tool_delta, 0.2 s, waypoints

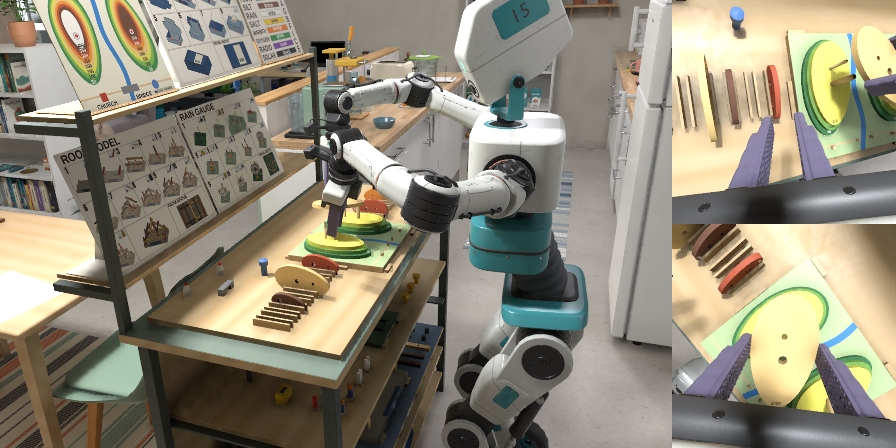R -23 546 1514, -7 99 -13, -39 9 91, 78. L -25 549 1335, -15 90 42, 35 -35 87, 26. Base. Camera 1574, -1 38 93, 100 4 0

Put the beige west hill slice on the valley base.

R517492516487493583490 L502427501531497509500 B500500500
